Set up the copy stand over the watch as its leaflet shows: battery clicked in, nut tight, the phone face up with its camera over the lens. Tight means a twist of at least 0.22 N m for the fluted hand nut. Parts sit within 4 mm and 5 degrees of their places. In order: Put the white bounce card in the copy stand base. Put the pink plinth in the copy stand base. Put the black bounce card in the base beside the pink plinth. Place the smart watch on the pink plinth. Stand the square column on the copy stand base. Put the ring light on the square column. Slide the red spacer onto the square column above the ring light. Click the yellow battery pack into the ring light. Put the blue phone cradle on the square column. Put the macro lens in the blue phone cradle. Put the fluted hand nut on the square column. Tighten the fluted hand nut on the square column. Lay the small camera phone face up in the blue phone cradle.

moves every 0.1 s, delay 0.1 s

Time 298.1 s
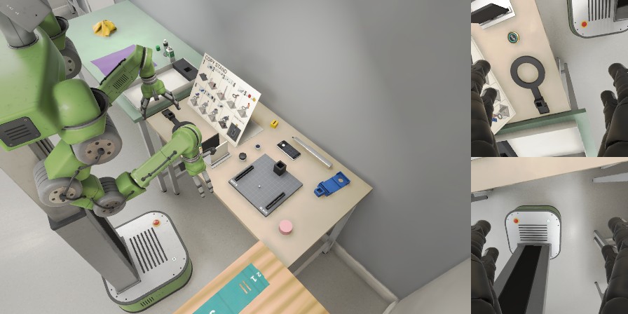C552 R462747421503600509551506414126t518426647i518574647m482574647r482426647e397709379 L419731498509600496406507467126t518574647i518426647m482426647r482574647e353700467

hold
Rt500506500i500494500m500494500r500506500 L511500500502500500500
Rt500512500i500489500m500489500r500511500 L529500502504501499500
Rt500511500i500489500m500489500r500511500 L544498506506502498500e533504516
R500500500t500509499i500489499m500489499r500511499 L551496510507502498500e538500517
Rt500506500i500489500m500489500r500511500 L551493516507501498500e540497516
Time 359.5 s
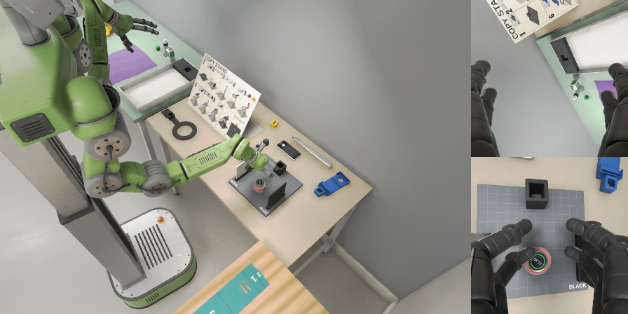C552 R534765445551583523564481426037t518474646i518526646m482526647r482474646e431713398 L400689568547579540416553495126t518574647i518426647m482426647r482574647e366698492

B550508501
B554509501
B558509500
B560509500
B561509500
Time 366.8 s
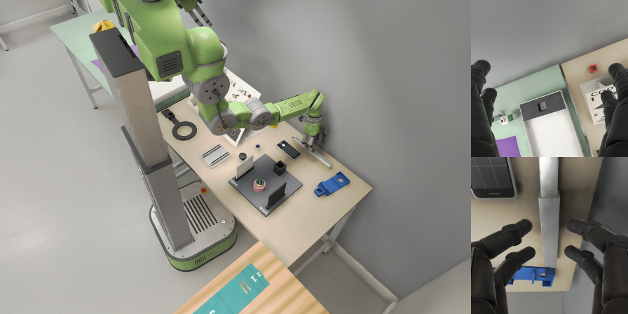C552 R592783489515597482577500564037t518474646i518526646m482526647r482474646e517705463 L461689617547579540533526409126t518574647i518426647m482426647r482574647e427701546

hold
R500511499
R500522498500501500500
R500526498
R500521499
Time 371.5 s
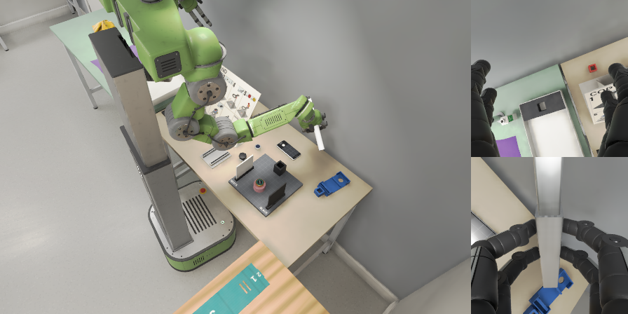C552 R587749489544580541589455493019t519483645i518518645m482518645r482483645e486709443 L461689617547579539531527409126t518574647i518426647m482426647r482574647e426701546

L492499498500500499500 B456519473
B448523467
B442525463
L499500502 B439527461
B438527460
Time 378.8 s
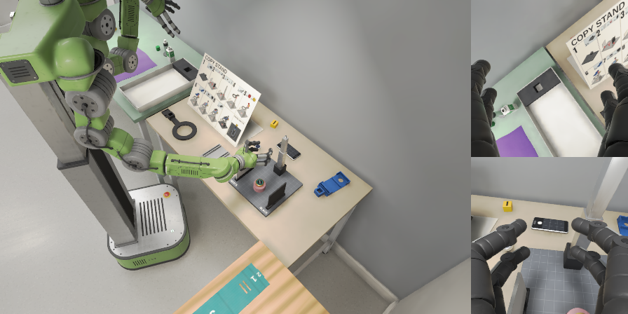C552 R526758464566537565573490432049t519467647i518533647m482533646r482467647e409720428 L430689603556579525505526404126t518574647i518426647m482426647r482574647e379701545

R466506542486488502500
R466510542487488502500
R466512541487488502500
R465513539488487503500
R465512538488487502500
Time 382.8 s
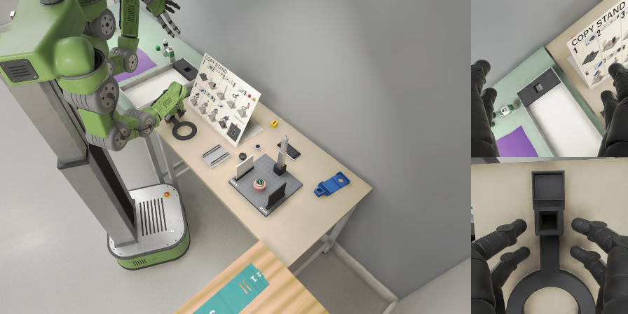C552 R418791550475591532578500562049t519467647i518533647m482533646r482467647e407712460 L430689603556579525505526404126t518574647i518426647m482426647r482574647e379701545

R499504499
hold
Rt500503500i500497500m500498500r500503500
Rt500508500i500491500m500492500r500508500
Rt500512500i500488500m500489500r500512500
Rt500512500i500488500m500489500
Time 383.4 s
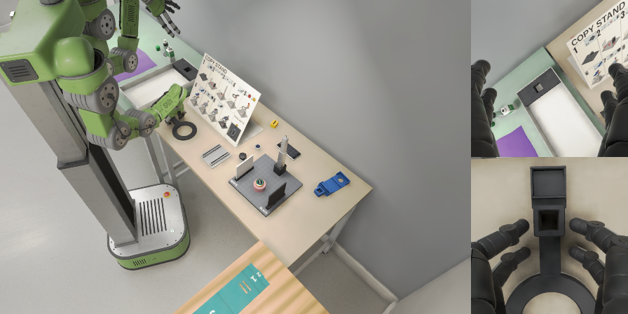C552 R418793550475591532579500562040t519472647i518528647m482529646r482470646e407712461 L430689603556579525505526404126t518574647i518426647m482426647r482574647e379701545

Rt500511500i500489500m500489500r500512500
Rt500506498i500490497m500493498r500506498
Rt500519491i500471487m500477490r500521491
Rt500531483i500456473m500463478r500534480
Rt500532483i500456473m500463479r500535481
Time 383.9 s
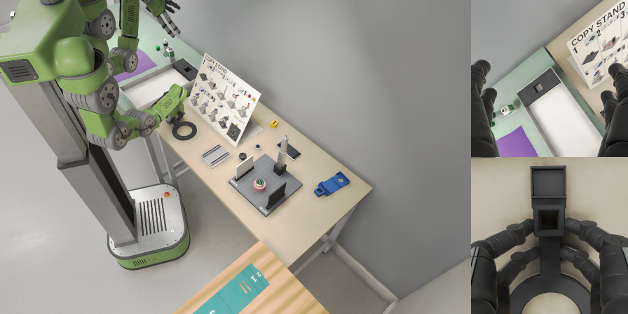C552 R418794550475591533579499562028t519478646i518522647m482518645r482481645e407712461 L431689603556579525505526404126t518574647i518426647m482426647r482574647e379701545

Rt500526488i500464481m500473486r500526488
Rt500524489i500465482m500474488r500524489
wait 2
R504487496
R509474492499501500500
R519467485499505500500t500526487i500463480m500472486r500526487
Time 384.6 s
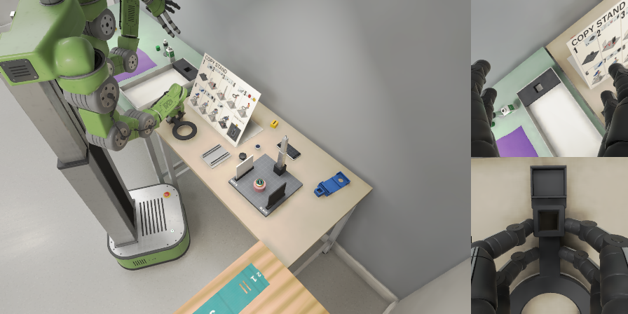C552 R419791549475591533579499562027t519478646i518522646m482518645r482482645e407712460 L431689603556579525505526404126t518574647i518426647m482426647r482574647e379701545

R529467477497509499500t500529485i500459476m500468482r500531484
R535468472497512499500t500532483i500455473m500464479r500534481
R538470470497514499500t499533482i500454470m500463477r500536479
R539473469496515499500
R540473469496515499500m500463478
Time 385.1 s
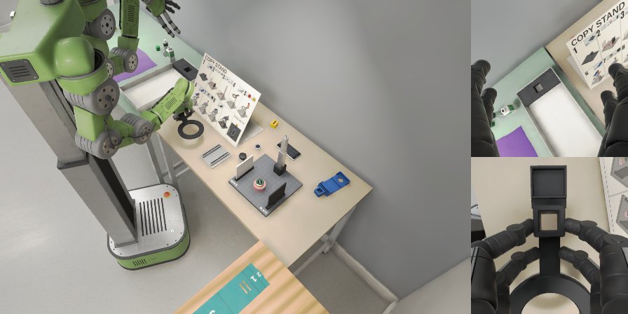C552 R435775536482593533589501546027t518479646i518522646m482517645r482482644e407709450 L431689603556579525505526404126t518574647i518426647m482426647r482574647e379701545

R540474469497514499500
R540475469497514498500
R540474468497515498500
R540474468498515499500
R540475468498515499500
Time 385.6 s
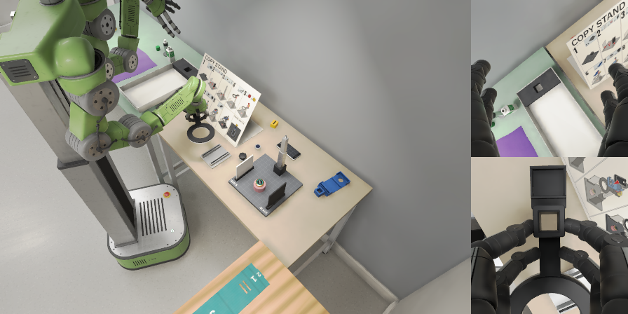C552 R455762520492594532598501521027t518479646i518521646m482518645r482482644e408705443 L431689603556579525505526404126t518574647i518426647m482426647r482574647e379701545

R541475468498515498500
R541475468498515498500
R541476468499515499500
R541476468499515499500
R541476468499515499500
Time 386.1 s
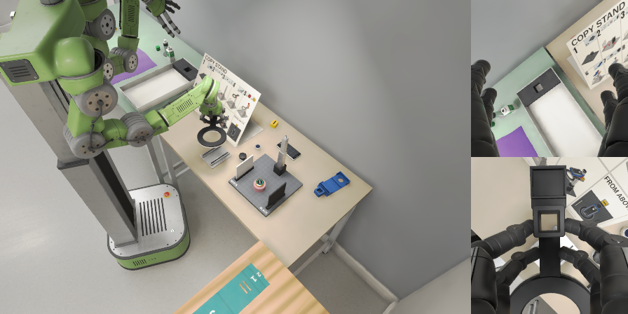C552 R476750504502595532600500495027t518479646i518521646m482518645r482482644e411700441 L431689603556579525505526404126t518574647i518426647m482426647r482574647e379701545

R541475468500515498500
R540476468500515498500
R540476468500514498500
R540477468500514499500r500535480
R541477469501515499500
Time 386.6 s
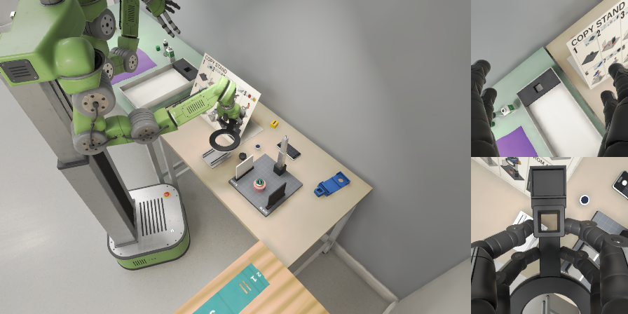C552 R498738487512594531595498470027t518479646i518521646m482518645r482482644e419695439 L431689603556579525505526404126t518574647i518426647m482426647r482574647e379701545

R541478469501515498500
R541478469501515498500
R541479469502514498500
R542480469502515498500
R543482470502515498500
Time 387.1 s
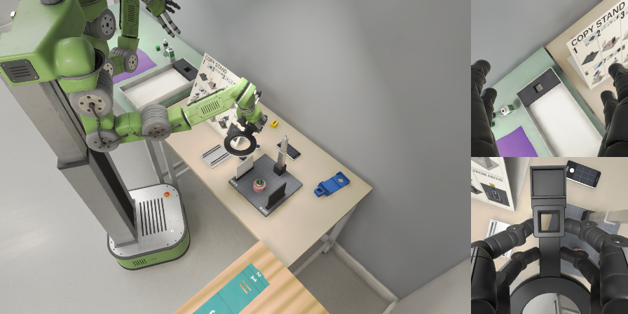C552 R520728471521593530584498446027t518479646i518521646m482518645r482482644e431688437 L431689603556579525505526404126t518574647i518426647m482426647r482574647e379701545

R544486471503514498500
R544492474503514498500
R540502480502512498500
R532508486502510498500
R518507492501506499500
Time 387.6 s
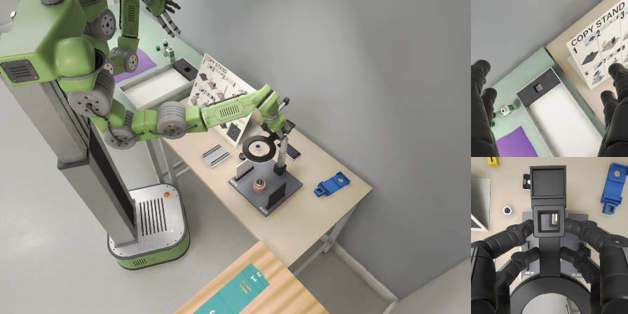C552 R542725458529591528569500428027t518479646i518521646m482518645r482482644e446682434 L431689603556579525505526404126t518574647i518426647m482426647r482574647e379701545

hold
hold
hold
R499499501500500499500
hold
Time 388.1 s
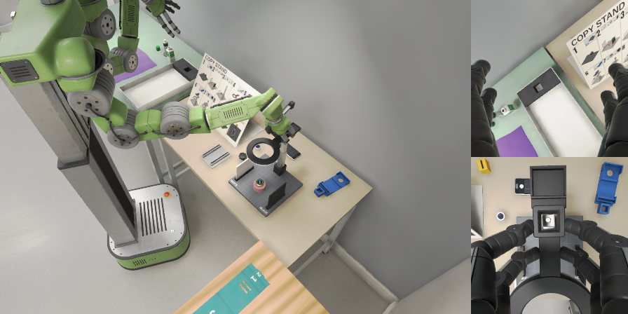C552 R545726456531591528566500425027t518479646i518521646m482518645r482482644e449682433 L430689603556579525506526404126t518574647i518426647m482426647r482574647e378701545

R500503500
R500508501
R499513502
R498513502t501533482m499463479r499535481
R499512501
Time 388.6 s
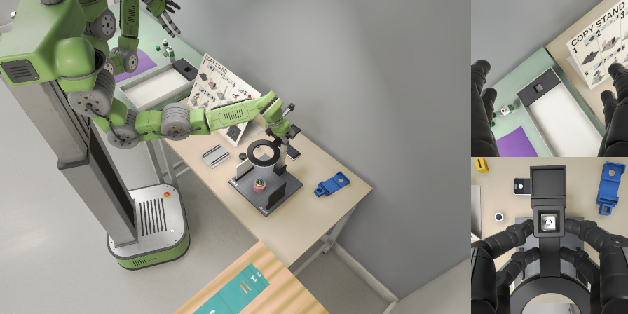C552 R545730457531591528566500425027t518479646i518521646m482518645r482482644e449684433 L431689603556579525505526404126t518574647i518426647m482426647r482574647e379701545

R499512500
R499516500
R499522500
R499527500
R499528499
